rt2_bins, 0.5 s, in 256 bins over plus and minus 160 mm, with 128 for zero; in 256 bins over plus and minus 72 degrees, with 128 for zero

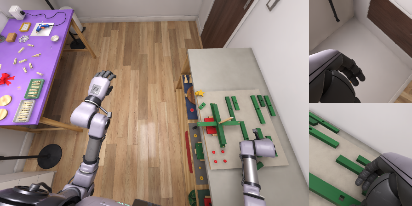R 410 -579 76, 13 4 -99, 26 -97 0, 36, tips 15 21 124, 23 73 126, 5 72 125, -11 40 66, -27 37 60. L 478 295 345, 69 8 -72, -73 12 -67, 42, tips 15 -18 124, 23 -76 125, 5 -75 125, -13 -76 122, -34 -76 109. Base. Head 13 69. Camera 214 13 882, 35 8 -93, 23 -97 0

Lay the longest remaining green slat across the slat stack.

0 128 128 105 128 128 128 158 128 128 128 128 128 128 128 128 128 128 128 128 128 128 128 128 128 128 128 128 128 143 128 128 128 128 128 128 128 128 128 128 128 128 128 128 128 128 128 128 128 128
